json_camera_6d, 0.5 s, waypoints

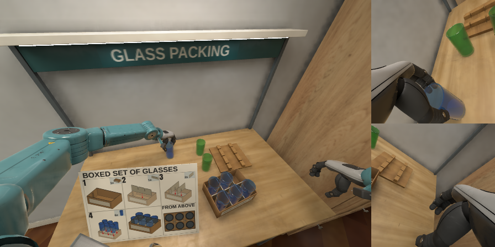R 482 212 464, 0 78 62, 11 -62 78, 58, tips 15 10 124, 22 84 126, 4 83 125. L -97 134 778, 0 78 62, -56 52 -65, 48, tips 15 -14 125, 21 -77 125, 4 -77 125. Base. Camera 684, 0 -78 -63
{"right": {"position": [0.482, 0.212, 0.464], "rotation": [-0.994, -0.072, 0.086, 0.112, -0.621, 0.776], "gripper": 0.058, "thumb": [0.015, 0.010, 0.124], "index": [0.022, 0.084, 0.126], "middle": [0.004, 0.083, 0.125]}, "left": {"position": [-0.097, 0.134, 0.778], "rotation": [0.829, 0.348, -0.439, -0.560, 0.519, -0.646], "gripper": 0.048, "thumb": [0.015, -0.014, 0.125], "index": [0.021, -0.077, 0.125], "middle": [0.004, -0.077, 0.125]}, "base": [0.000, 0.000, 0.000]}

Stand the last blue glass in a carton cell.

{"right": {"position": [0.482, 0.212, 0.464], "rotation": [-0.994, -0.072, 0.086, 0.112, -0.621, 0.776], "gripper": 0.058, "thumb": [0.015, 0.010, 0.124], "index": [0.022, 0.084, 0.126], "middle": [0.004, 0.083, 0.125]}, "left": {"position": [-0.097, 0.078, 0.733], "rotation": [0.831, 0.346, -0.435, -0.556, 0.522, -0.647], "gripper": 0.032, "thumb": [0.016, -0.027, 0.123], "index": [0.020, -0.067, 0.124], "middle": [0.004, -0.071, 0.124]}, "base": [0.000, 0.000, 0.000]}
